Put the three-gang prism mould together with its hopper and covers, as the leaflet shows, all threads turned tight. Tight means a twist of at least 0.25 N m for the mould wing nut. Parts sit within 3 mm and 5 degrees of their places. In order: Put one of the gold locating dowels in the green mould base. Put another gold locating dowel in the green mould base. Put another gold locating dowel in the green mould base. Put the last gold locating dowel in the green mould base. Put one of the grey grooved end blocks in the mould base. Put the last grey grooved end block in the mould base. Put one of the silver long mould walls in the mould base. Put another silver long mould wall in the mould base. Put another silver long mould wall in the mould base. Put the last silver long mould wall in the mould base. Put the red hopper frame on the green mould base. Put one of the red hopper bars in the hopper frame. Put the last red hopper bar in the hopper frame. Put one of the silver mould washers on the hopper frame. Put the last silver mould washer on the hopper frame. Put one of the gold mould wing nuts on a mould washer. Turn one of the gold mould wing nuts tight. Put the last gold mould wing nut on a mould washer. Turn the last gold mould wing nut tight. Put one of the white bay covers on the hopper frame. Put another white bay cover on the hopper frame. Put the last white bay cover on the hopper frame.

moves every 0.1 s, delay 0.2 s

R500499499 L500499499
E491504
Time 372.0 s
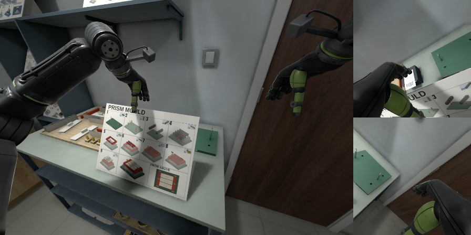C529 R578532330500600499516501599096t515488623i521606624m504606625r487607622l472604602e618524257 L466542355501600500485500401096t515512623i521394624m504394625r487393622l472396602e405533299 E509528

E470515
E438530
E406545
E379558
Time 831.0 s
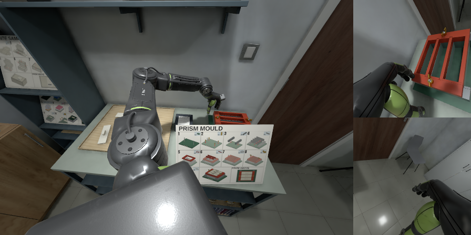C543 R611555173500600500591500542096t515488623i521606624m504606625r487607622l472604602e562552107 L550620397503600497420500440056t515487625i524417626m506416626r490460566l479461560e464553356 E566543

L446505513497509499500t500491500i500512500m500512500
L447504511498509499500t500491500i500512500m500512500
L446504508498509499500t500495499i499504499m500503499e472507485
L445504504498510499500t502480494i499510497m500510496r500500498l500500498e473509485
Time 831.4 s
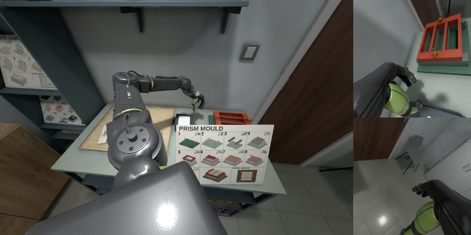C543 R612555173500600500591500542096t515488623i521606624m504606625r487607622l472604602e562552107 L526622403504600493413500451030t515475625i524431626m506431626r490460566l479461560e449555350 E566543

L445504500498510499500t500494498i500505499m500504499r499500500l500500499e475510485
L445504496498509500500t501485495i499510498m500509498r500500498l500500498e476508484
L445504492497509500500t499509503i500497502m500498502r500500501l500500501e476509481
L447504489497509500500t500499500i500501500m500501500r500500499l501500500e478510481
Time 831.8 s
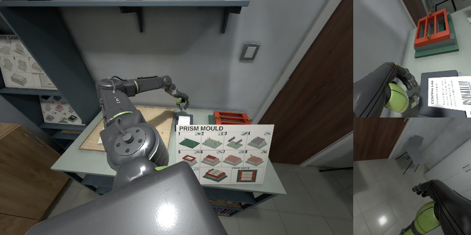C543 R612555173500600500591500542096t515488623i521606624m504606625r487607622l472604602e563552107 L502624402504599489407500464008t516461621i523439624m506438623r490460565l478461558e437559343 E566543

L448504485498509500500t499511503i501495501m500496502r500500501l501500501
L449503482498509500500r500500501
L449503480497508500500l500500501
L451504477497508500500
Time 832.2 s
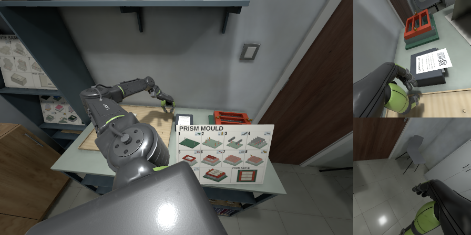C543 R612555173500600500591500542096t515488623i521606624m504606625r487607622l472604602e563551107 L482626396503599486403500475021t515471624i524435625m506435625r490460566l479461559e427563334 E566543

L452504475498508500500
L453503473498507500500
L454503471497507500500
L455503471497508501500
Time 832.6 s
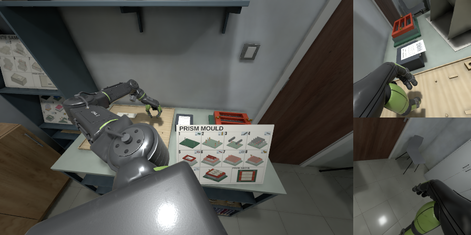C543 R612555173500600500591500542096t515488623i521606624m504606625r487607622l472604602e563552107 L460628385502599483401500487024t515473624i524434625m506434625r490460566l479461560e419564323 E566543

L455503472498508501500
L455503472498507500500
L455504472497507500500
L458508473497507500500
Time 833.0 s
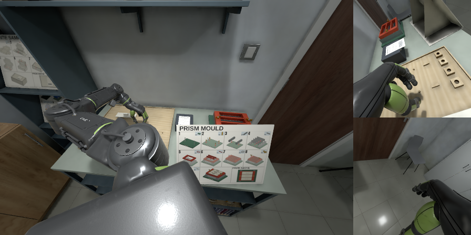C543 R612555173500600500591500542096t515488623i521606624m504606625r487607622l472604602e563552107 L440630373500598481400500498024t515473624i524434625m506434625r490460566l479461560e413564314 E566543

L464513477498506500500
L478518486499504501500
L491519494
L499511499
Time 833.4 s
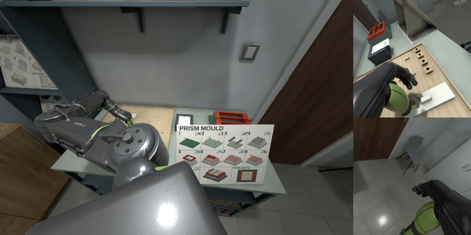C543 R612555173500600500591500542096t515488623i521606624m504606625r487607622l472604602e563552108 L424637363499598478400500507024t515473624i524434625m506434625r490460566l479461560e412567310 E566543

hold
hold
hold
hold
hold
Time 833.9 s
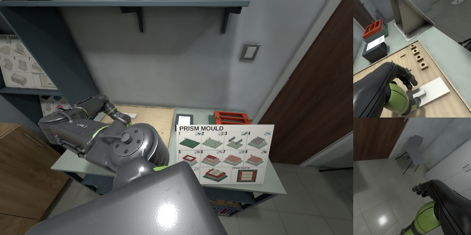C543 R612555173500600500591500542096t515488623i521606624m504606625r487607622l472604602e563551107 L424639362498598478400500507024t515473624i524434625m506434625r490460566l479461560e413568311 E566543

L502500500
hold
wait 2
L502509499499500499500
L502518498499499498500
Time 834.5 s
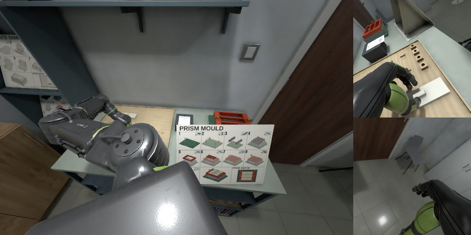C543 R612555173500600500591500542096t515488623i521606624m504606625r487607622l472604602e563551107 L424639362498598478400500507024t515473624i524434625m506434625r490460566l479461560e413568311 E566543

L502520499
L501518500
L501510500
hold
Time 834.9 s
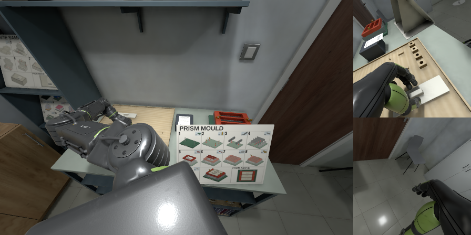C543 R612555173500600500591500542096t515488623i521606624m504606625r487607622l472604602e563551107 L424647362500597477400502506024t515473624i524434625m506434625r490460566l479461560e415574312 E566543

L501499500500500500500
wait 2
Lt500495500i500504500m500505500
hold
Lt500495500i500504500m500505500
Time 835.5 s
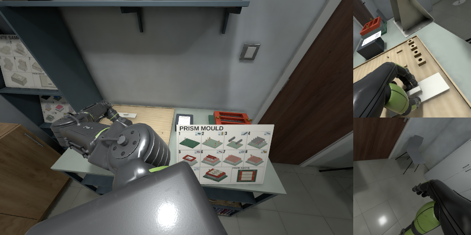C543 R612555173500600500591500542096t515488623i521606624m504606625r487607622l472604602e563551107 L424648362500597477400502506024t515473624i524434625m506434625r490460566l479461560e415574313 E566543

Lt500496500i500504500m500505500
Lt500496500i500504500m500505500
Lt500496500i500504500m500505500
Lt500501500i500504500m500500499
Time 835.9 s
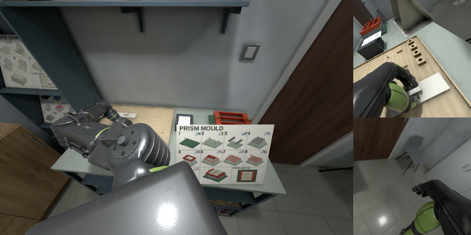C543 R612555173500600500591500542096t515488623i521606624m504606625r487607622l472604602e563551107 L424648362501597477400502506011t515467624i524440625m506442626r490460566l479461560e415574313 E566543

Li500504500
Lt500495499i499500500m500503499
L501499500t501488497i499502499m500506499r500500498l500500498
Lt501484495i499504498m500508497r500500497
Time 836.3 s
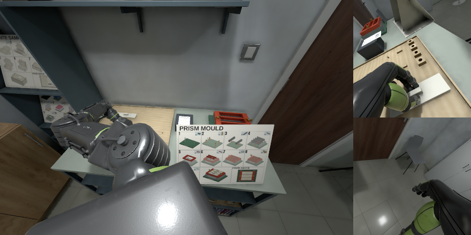C543 R612555173500600500591500542096t515488623i521606624m504606625r487607622l472604602e563552107 L424648362500597477400502506011t515468625i524443626m506442625r490460566l479461560e415574313 E566543

Lt501484495i499506498r500500497l501500497
L501497500m499509496r500500497
L502487501r500500497l501499498
L505476503500499500500r500500497l500500498
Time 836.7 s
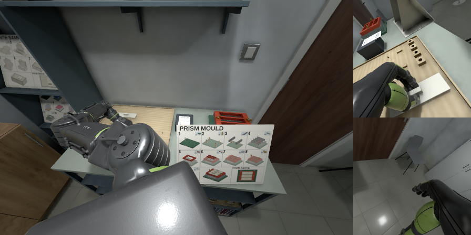C543 R612555173500600500591500542096t515488623i521606624m504606625r487607622l472604602e563551107 L424648362500597477400502506007t515465624i523442625m506443625r490460563l479461556e415574312 E566543

L517470509500496500500i499507497r500500497l500500498e495483499
L530470517500493500500e497482502
L540475523500491500500r500499497l500499498e501489507
L544480526500490500500
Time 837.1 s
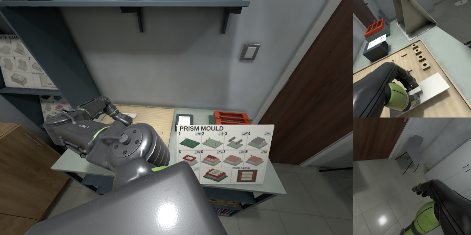C543 R612555173500600500591500542096t515488623i521606624m504606625r487607622l472604602e563552107 L429638365501597477400502502007t515465624i523443625m506443626r490460560l479460554e413568312 E566543

L545482527500489500500
L545483527500489500500i499506498r499499499l500499498
L545483526500489500500
L545483526501489500500
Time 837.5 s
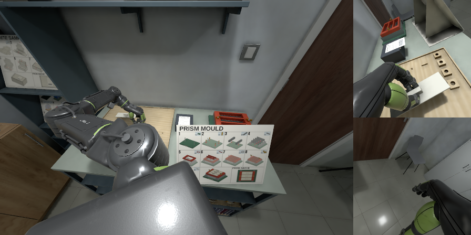C543 R612555173500600500591500542096t515488623i521606624m504606625r487607622l472604602e563552107 L450629378505597477401501485007t515465624i524443625m506443626r490459557l478459552e416566318 E566543

L545483526501489500500t501486495r500499499
L545483526501489500500
L547483525501489500500
L547484524500488500500
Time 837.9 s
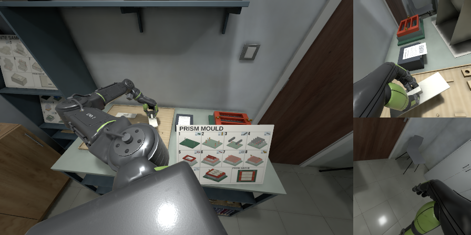C543 R612555173500600500591500542096t515488623i521606624m504606625r487607622l472604602e563552107 L468622388508597478405501470007t515465624i524442625m506443625r490458556l478459551e421563326 E566543

L547485523500488500500
L548486521501488500500
L550487519501488500500
L550488518501488500500
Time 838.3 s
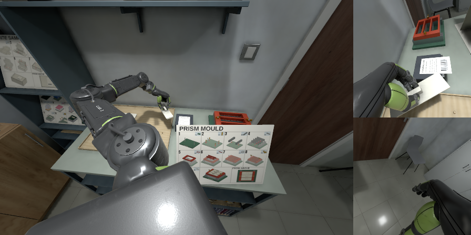C543 R612555173500600500591500542096t515488623i521606624m504606625r487607622l472604602e563552107 L488616399512597479411501454007t515465624i524442625m506443625r490458556l478459551e428559335 E566543

L551490516501487500500
L552491513501486500500
L553493510500486500500
L553494509500487500500
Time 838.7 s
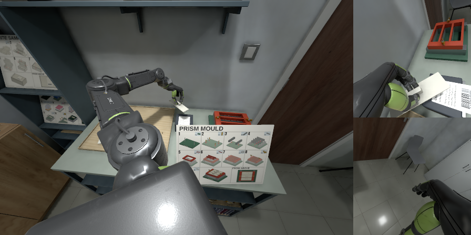C543 R612555173500600500591500542096t515488623i521606624m504606625r487607622l472604602e563552107 L510612407515597482422501438007t515465624i524442625m506443625r490458556l478459551e439555345 E566543

L554496506501486500500
L554499503501485500500
L554501500501486500500
L553502497501486500500
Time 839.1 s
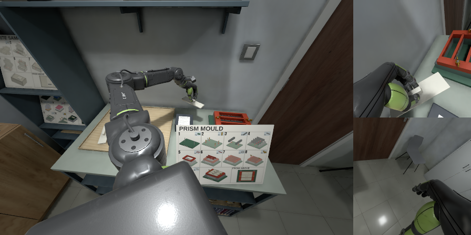C543 R611555173500600500591500542096t515488623i521606624m504606625r487607622l472604602e562552107 L534610411518597485436500423007t515465624i524442625m506443625r490458556l478459551e454554352 E566543

L553503494501485500500t500486495m500509495r500499500
L553505493500485500500e546499509
L553506492500486500500e549498506
L553505491501486500500e552499502
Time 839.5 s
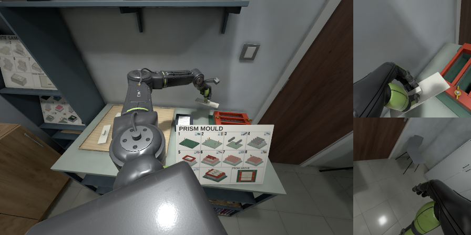C543 R611555173500600500591500542096t515488623i521606624m504606625r487607622l472604602e562551107 L558612410520597489454500411007t515465624i524443625m506444625r490457556l478459551e473554357 E566543

L552506491501485500500
L551506491500486500500
L547511492500487500500
L541515493500489500500
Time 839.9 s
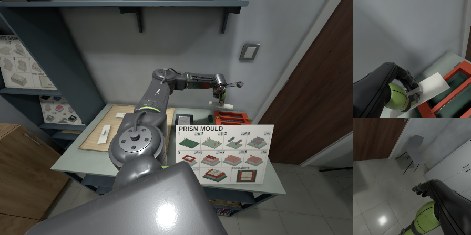C543 R611555173500600500591500542096t515488623i521606624m504606625r487607622l472604602e562552107 L581615407522597494474500403007t515465624i524443625m506444625r490457556l478459551e497555357 E566543

L525518495501493500500
L509518497
L499511500500499499500
L498502500
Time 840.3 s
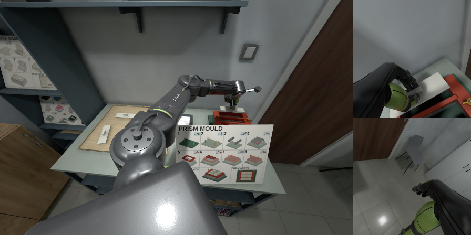C543 R611555173500600500591500542096t515488623i521606624m504606625r487607622l472604602e561552107 L596623405522598497487500401007t515465624i524443625m506444625r490457556l478459551e512560352 E566543

hold
hold
hold
hold
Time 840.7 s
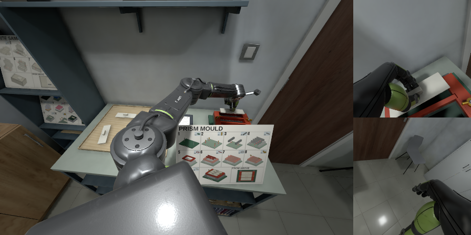C543 R611555173500600500591500542096t515488623i521606624m504606625r487607622l472604602e562552107 L596625405523597497488499401007t515465624i524443625m506444625r490457556l478459551e513561352 E566543

L498499499
L497499499
hold
hold
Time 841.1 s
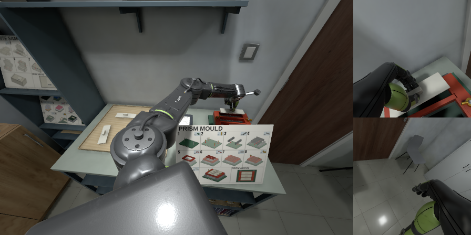C543 R611555173500600500591500542096t515488623i521606624m504606625r487607622l472604602e562552107 L596625404523597497488499401007t515465624i524443625m506444625r490457556l478459551e512561352 E566543

hold
L499502498497501500500
L499506497493502500500
L498507497492502500500
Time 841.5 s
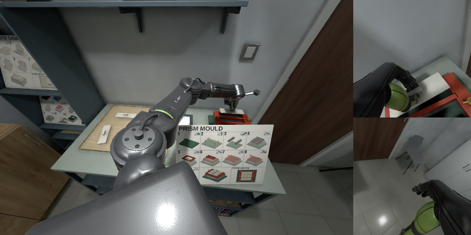C543 R611555173500600500591500542096t515488623i521606624m504606625r487607622l472604602e562552107 L596626404523597495487498401007t515465624i524443625m506444625r490457556l478459551e512561352 E566543

L498505497493502500500
L498505498
L499505499
L499502501
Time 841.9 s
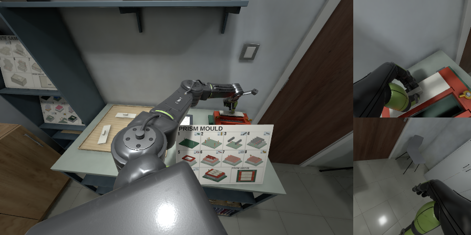C543 R611555173500600500591500542096t515488623i521606624m504606625r487607622l472604602e562552107 L596629403522596485484488402007t515465624i524443625m506444625r490457556l478459551e514563351 E566543

L499499502t499486496i499505499
hold
L500499501
L499499500503500499500
